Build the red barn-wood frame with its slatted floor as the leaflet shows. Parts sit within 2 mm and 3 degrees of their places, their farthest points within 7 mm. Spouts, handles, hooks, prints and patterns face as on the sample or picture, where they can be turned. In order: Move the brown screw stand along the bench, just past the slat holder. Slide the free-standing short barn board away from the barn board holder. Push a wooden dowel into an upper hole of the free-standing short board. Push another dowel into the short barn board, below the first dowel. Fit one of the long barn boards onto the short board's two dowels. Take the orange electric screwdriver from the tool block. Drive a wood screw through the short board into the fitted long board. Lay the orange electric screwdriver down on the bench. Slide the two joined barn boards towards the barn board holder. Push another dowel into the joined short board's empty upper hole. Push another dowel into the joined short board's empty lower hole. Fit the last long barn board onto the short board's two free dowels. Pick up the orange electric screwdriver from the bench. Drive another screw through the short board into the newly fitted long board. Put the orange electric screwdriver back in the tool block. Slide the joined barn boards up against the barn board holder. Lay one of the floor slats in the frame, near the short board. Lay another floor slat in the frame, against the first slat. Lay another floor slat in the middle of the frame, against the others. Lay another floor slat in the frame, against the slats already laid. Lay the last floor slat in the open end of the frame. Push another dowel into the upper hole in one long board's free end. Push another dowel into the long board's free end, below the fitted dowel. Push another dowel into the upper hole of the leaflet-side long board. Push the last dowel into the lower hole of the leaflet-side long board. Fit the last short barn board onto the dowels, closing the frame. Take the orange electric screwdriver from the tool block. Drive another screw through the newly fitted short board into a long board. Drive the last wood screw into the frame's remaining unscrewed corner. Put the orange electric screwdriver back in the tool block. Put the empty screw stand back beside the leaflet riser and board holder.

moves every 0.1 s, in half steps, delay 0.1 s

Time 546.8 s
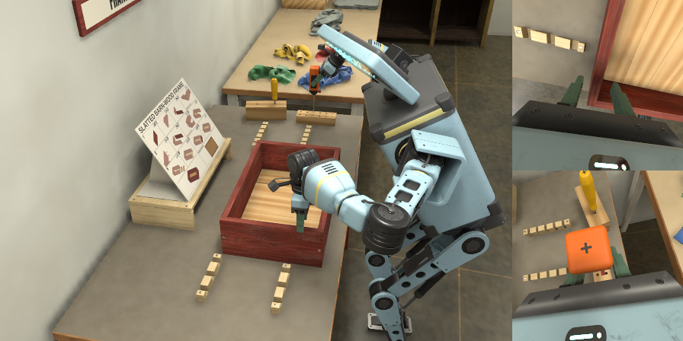C533 R556732784437576516523499597042e663709753 L526742546500600499524500597050e570693482

R502508502 L399494525e436490545
R502506502 L395496525e437490551
R500500500 L395494525
R500492500 L395494525
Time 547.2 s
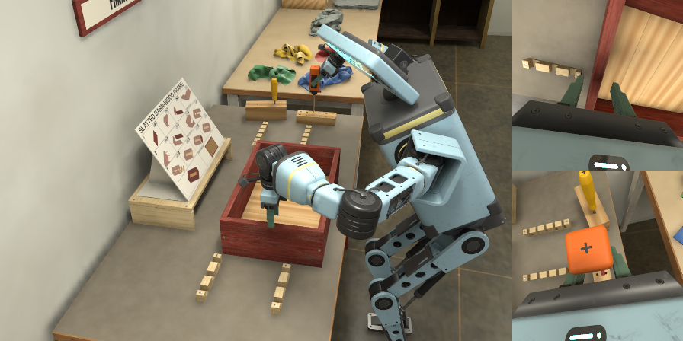C533 R557732784437576516524499597042e663709752 L504741552500600499524500597050e556690492

R500480500 L395494525
R500466500 L406496521
R500460500e485502507 L420496517502500502500
R500454500 L445496511
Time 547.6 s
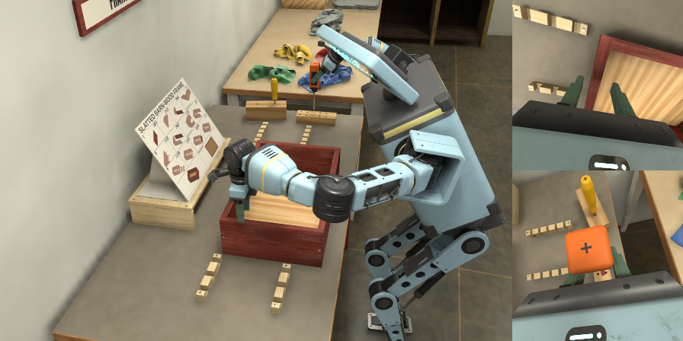C533 R557727784438577515524500597042e662708753 L482740557501600499524500597050e543689507

R500450500 L467498507
R500468498 L484500503
hold
hold
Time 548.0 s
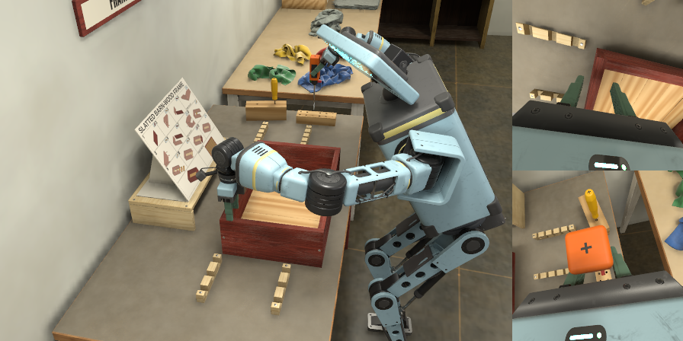C533 R557720784438577515523500597042e659708755 L476740559500600500524500597050e539689514

hold
R502498500
R502490500
R500454500
R500416500
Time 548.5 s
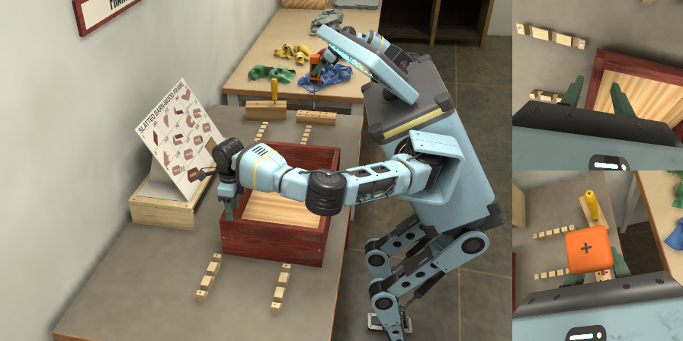C533 R557718784438577515523500597042e659707755 L476740559500600500524500597050e539689514

R500396500e453484520
R498390500e439482524
R498388500500502500500
R498392498
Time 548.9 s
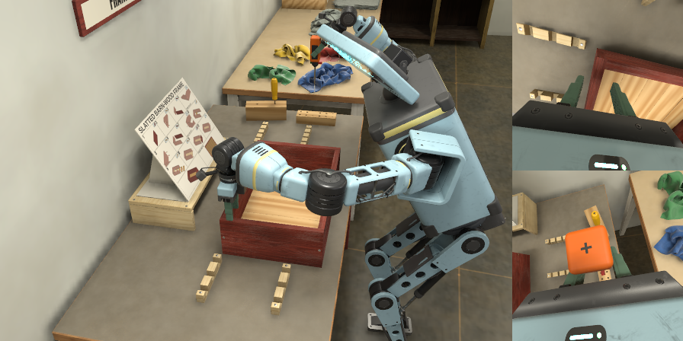C533 R557698784437577515523500597042e650704759 L476739559500600500524500597050e539689514

R497400496498502500500
R495410493494504501500
R490424489490506500500
R486436486486506500500
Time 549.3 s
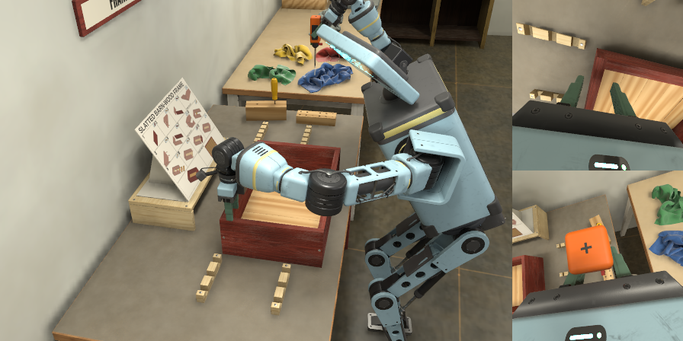C533 R556677783438577514525502597042e634696762 L476740559500600500524500597050e539689514

R483450481482508499500
R480464477478512500500
R477478471473514498500e467476495
R474488468471514497500e479476495
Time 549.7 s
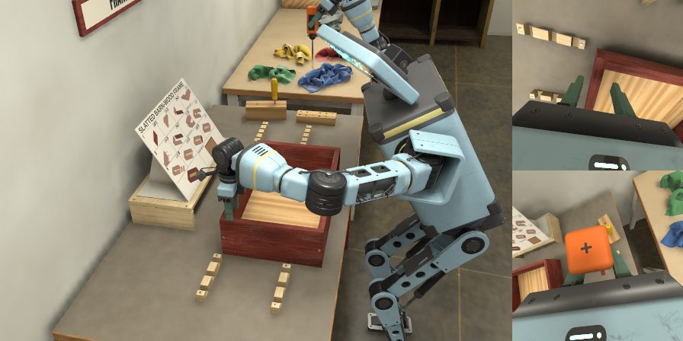C533 R552665778439579505532518593042e621690762 L476740559500600500524500597050e539689514

R474494466469516495500e481480495
R472498464466516493500
R472500464466516493500
R472500464468516491500
